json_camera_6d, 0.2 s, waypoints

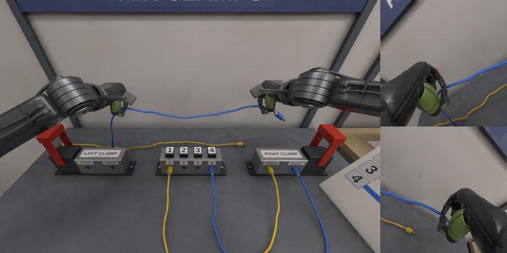R 239 -67 559, 1 50 86, 2 -86 50, 0, tips 18 35 107, 20 50 108, 7 45 63, -10 43 56, -22 42 51. L -217 -59 551, 0 47 88, -2 88 -47, 0, tips 17 -36 106, 19 -51 108, 7 -45 63, -10 -43 56, -22 -42 51. Base. Head 0 37. Camera 533, 0 -79 -61
{"right": {"position": [0.239, -0.067, 0.559], "rotation": [-1.000, -0.012, 0.018, 0.020, -0.864, 0.503], "gripper": 0.000, "thumb": [0.018, 0.035, 0.107], "index": [0.020, 0.050, 0.108], "middle": [0.007, 0.045, 0.063], "ring": [-0.010, 0.043, 0.056], "little": [-0.022, 0.042, 0.051]}, "left": {"position": [-0.217, -0.059, 0.551], "rotation": [1.000, 0.014, -0.010, -0.017, 0.883, -0.469], "gripper": 0.000, "thumb": [0.017, -0.036, 0.106], "index": [0.019, -0.051, 0.108], "middle": [0.007, -0.045, 0.063], "ring": [-0.010, -0.043, 0.056], "little": [-0.022, -0.042, 0.051]}, "base": [0.000, 0.000, 0.000], "head": [-0.001, 0.651]}

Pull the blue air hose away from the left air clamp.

{"right": {"position": [0.229, -0.099, 0.518], "rotation": [-1.000, -0.008, 0.012, 0.012, -0.904, 0.427], "gripper": 0.000, "thumb": [0.019, 0.046, 0.101], "index": [0.021, 0.041, 0.101], "middle": [0.007, 0.045, 0.063], "ring": [-0.010, 0.043, 0.056], "little": [-0.021, 0.042, 0.051]}, "left": {"position": [-0.226, -0.095, 0.512], "rotation": [1.000, 0.010, -0.002, -0.010, 0.913, -0.407], "gripper": 0.000, "thumb": [0.018, -0.046, 0.101], "index": [0.022, -0.041, 0.102], "middle": [0.007, -0.044, 0.063], "ring": [-0.010, -0.042, 0.056], "little": [-0.021, -0.041, 0.052]}, "base": [0.000, 0.000, 0.000], "head": [-0.002, 0.651]}
